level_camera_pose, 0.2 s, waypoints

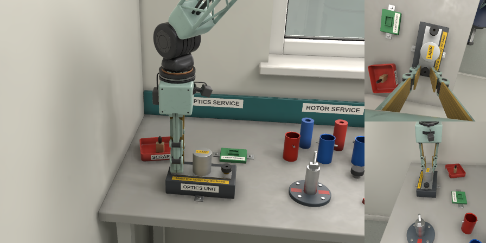R -14 667 1077, 0 100 0, -7 0 -100, 33. Base. Camera 745, 0 46 89, 100 0 0
R496667519500600500493500400033 B500500500

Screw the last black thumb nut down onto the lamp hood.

R496667519500600500555500417033 B499500500
